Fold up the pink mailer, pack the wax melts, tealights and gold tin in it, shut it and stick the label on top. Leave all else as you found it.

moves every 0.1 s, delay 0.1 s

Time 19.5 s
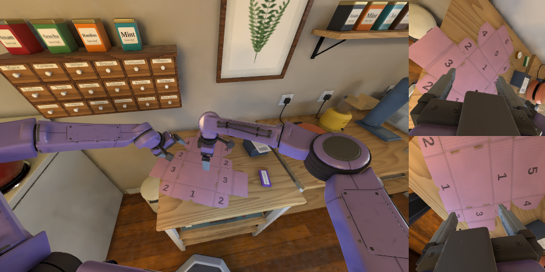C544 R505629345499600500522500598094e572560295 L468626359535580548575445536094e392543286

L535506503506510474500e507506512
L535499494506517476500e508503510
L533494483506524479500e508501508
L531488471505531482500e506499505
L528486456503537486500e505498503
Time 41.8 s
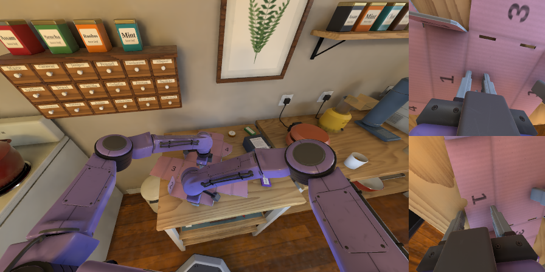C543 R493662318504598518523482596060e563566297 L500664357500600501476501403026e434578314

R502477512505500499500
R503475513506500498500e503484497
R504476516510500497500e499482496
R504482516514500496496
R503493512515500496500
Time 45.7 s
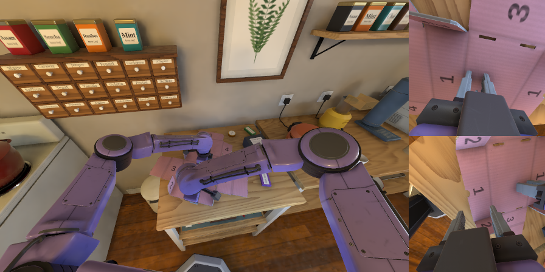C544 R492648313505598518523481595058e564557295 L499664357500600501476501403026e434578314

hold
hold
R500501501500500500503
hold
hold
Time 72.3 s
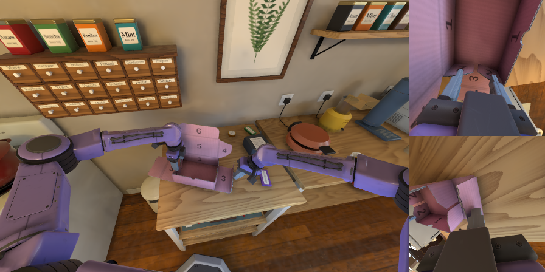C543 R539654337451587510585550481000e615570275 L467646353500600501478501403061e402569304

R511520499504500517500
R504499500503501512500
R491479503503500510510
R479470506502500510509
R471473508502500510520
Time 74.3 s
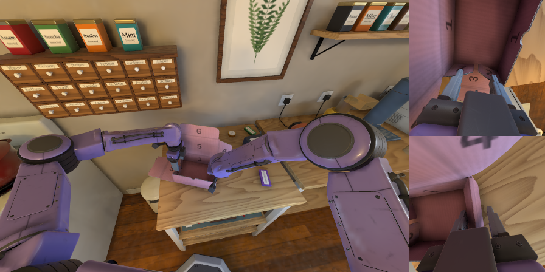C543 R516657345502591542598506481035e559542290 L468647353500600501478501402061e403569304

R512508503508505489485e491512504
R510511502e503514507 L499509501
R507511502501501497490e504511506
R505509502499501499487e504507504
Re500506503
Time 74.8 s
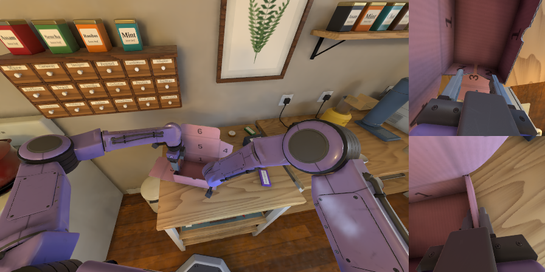C543 R518659345515585551597497477014e552546291 L467647353500600501478501402061e403569305

hold
R504508502499501498493
R504508502499502498493
R504508502499502498500
hold
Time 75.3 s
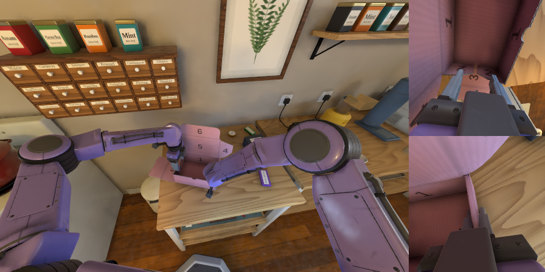C543 R518659345514585551597498478013e553546292 L467647353500600501478501402061e403569305

hold
hold
hold
R504508502499502498507
R503511502e499510504
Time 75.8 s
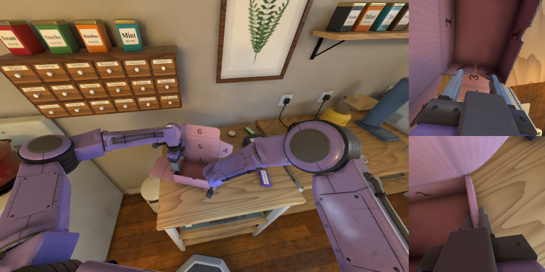C543 R518659345514585551597497477014e553546292 L467647353500600501478501402061e403569305

R502514503499500498507e503514506
R501517503e506518508
R502518504e504517507
R502518504e501515506
hold
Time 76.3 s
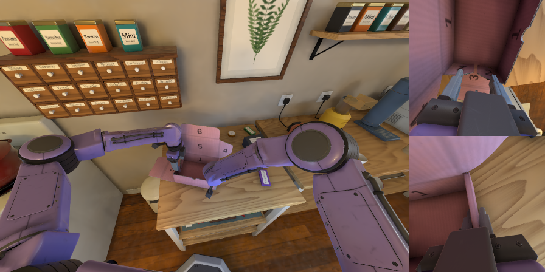C543 R518661346514586550597497478015e556549294 L467647353500600501478501402061e403569305

hold
hold
hold
R502516505502500498510
R502516505502500498507
hold
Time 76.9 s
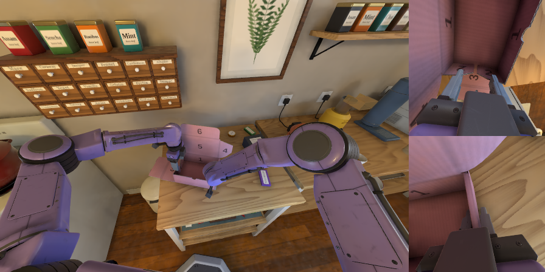C543 R518661346514586549598497478025e557550294 L467647353500600501478501402062e403569305

hold
hold
R503514505503501498500
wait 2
R502504505
R501496505
R501494505
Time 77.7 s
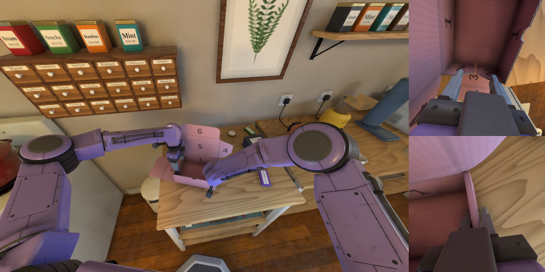C543 R518661345514586548598496478022e557549294 L467647353500600501478501402061e403569305

R501496505503501499478
hold
hold
L500509501
R502503502
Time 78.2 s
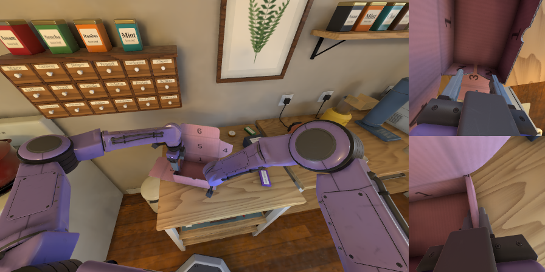C543 R518659345513585551598498479013e557547292 L467647353500600501478501402061e403569304

R502505502
R502507502
R502507502
hold
L499509501
hold
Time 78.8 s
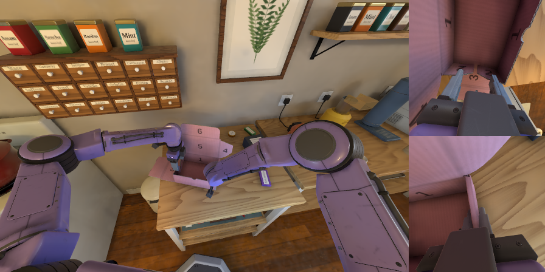C543 R518660346513585551598498479013e557548293 L467647353500600501478501402061e403569305

hold
R502511502499502497507
R503514502
R503517502
R502518502500501498507
R503518502
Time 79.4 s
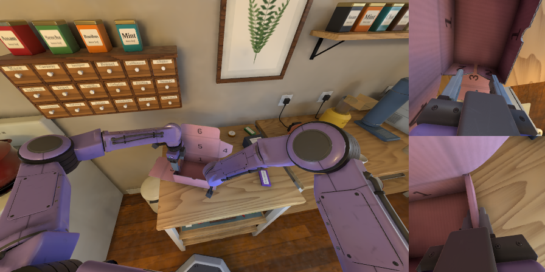C543 R518661346514586550597497478015e556549293 L467647353500600501478501402062e403569305

R502517503501501498507
R503517503
hold
hold
R503515504503501498510
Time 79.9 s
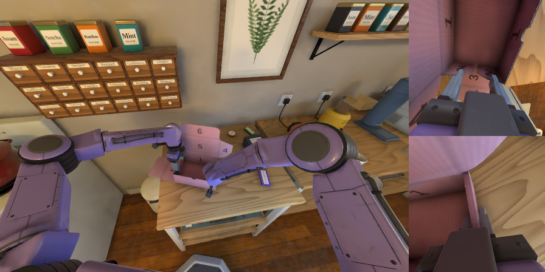C543 R518662346514586548597497478015e556549294 L467647353500600501478501402061e403569305

R503515504503501498507
hold
hold
hold
R502515504
hold
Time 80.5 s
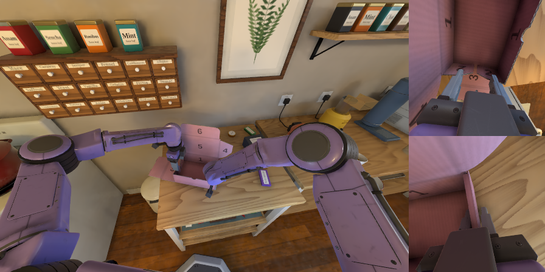C543 R518662346514587548597496478022e556549294 L467647353500600501478501402061e403569305

hold
hold
R501510504504499500500e498506502 L491492497500494500500
R500505505504498501500e501503501 L480478494500485500500
R500504505 L465476499501470500500
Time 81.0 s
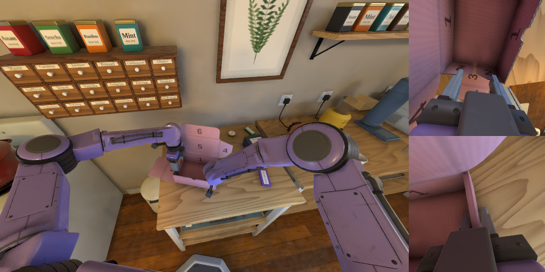C543 R518661345513587548598497478022e557549293 L466646352500600500481500402062e402569304

R500505505505499500500 L455485507501457501500
L447497513501448501500e478495481
L445504516500445501469e481498483
L446512517500445501500e483503485
L449518516501445501460e488503489
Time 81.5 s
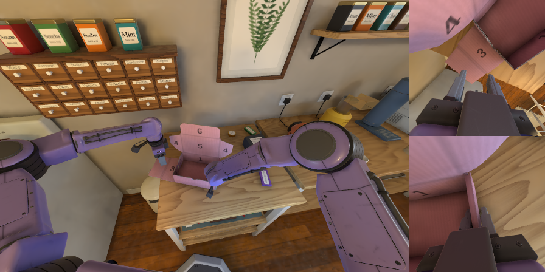C543 R518661345511586550598499479022e558548293 L443641355499600501555502417031e390564294

R501507502 L452526516501446501469e492506493
L456532515501448501500e496510498
L465543513501457501500
L475552509501469501500
L488547505501484501500
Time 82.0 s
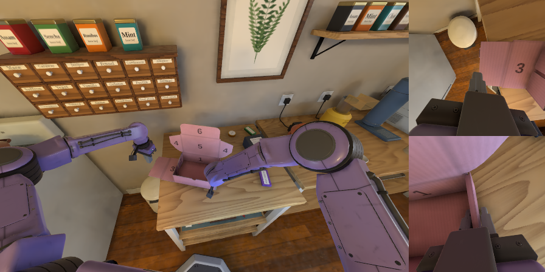C543 R518661345512586550598499480022e558548293 L425656360497600501597504475000e389569293

L498533503
L508516501500499500500
L512506499
L511501499
L506499500
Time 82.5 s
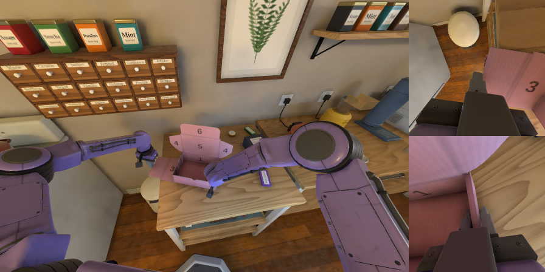C543 R518661345512586550598499480022e558549293 L426665361496600501598504480000e391571296

L504494501
L505487501
L509477500500501498500e495494495
R502507502 L515471499499501495500e493492492
L522470497498500491500e493493492
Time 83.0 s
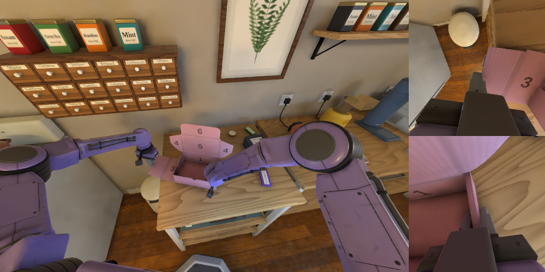C544 R518661345512586550598499480022e558549293 L428658360497600501598503480000e390569294

L529473496497500487500e495497495
L535480494496500483500
L538488494496501479500
R501507502 L538499494495501475500
L532507495494500472500
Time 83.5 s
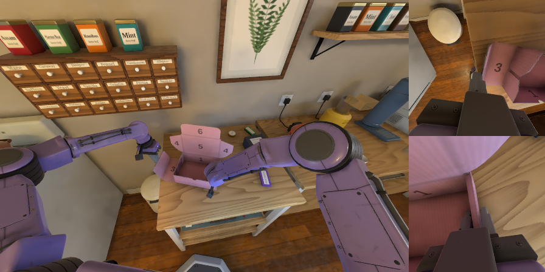C543 R518661345511586550598499480022e558549293 L441650358522597496595477480000e388569292

L518517498494500472500
L503526500495500474500
L491531503496500478500
R500507502 L488529503496500481500
L493510503497500486500
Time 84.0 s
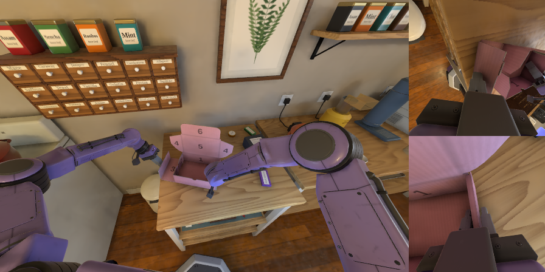C543 R518661345512586550598499480022e558549293 L443658357554583489582445483000e387577291

L503489500498500489510
L516472499498500490509
L526470496498500490515e495499494
L534475495498500490500
L537481494498500491537
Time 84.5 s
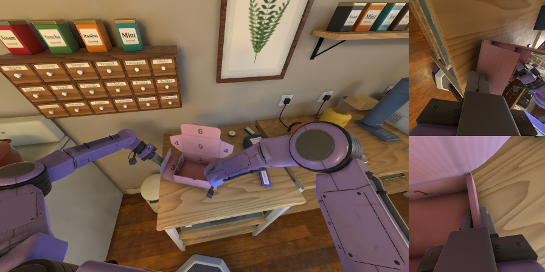C543 R518661345511586550598499480022e558549293 L449650356569571486570430485025e386580290

L538486494498500493500
L537489494499500496513
L534494495500500501500
L530500496502500507500
L526508498507499517500
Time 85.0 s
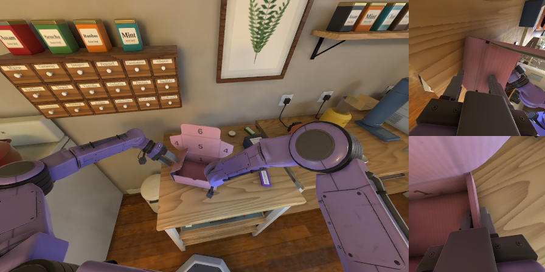C543 R518661345511586550598499480022e558549293 L464646353571569486567427486058e388578292

L522515500513499525500
L515521502520497531500e511475510
L507523504525496533497e513472510
L500523507529493532500e515472510
L496520508531492528490e519474512
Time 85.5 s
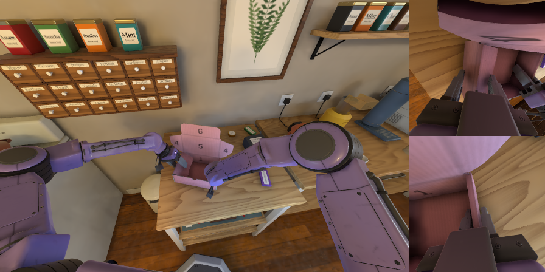C543 R518661346511586550598499480022e558549293 L470653353540591508590463476055e391570296

L494517509530491523500e518484512
L494513509527491518488
L493508509522492513500
L491507509516494509486
L491509507
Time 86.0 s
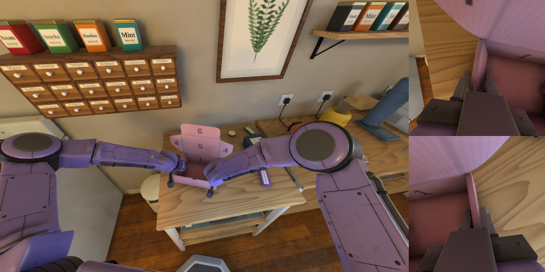C543 R518661346512586550598499480022e558549293 L467658356508586550598502481023e399564301

L494511505504498503490
L496511504501499502490
L498509503500499502492
L498509503
L499509503500498502493
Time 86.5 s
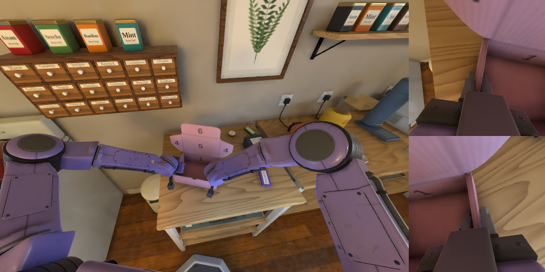C543 R518661346512586550598499480022e558549293 L467659356507584553598503481015e399565302

L499509503500498502493
L499509503500498502493
R501507502
hold
hold
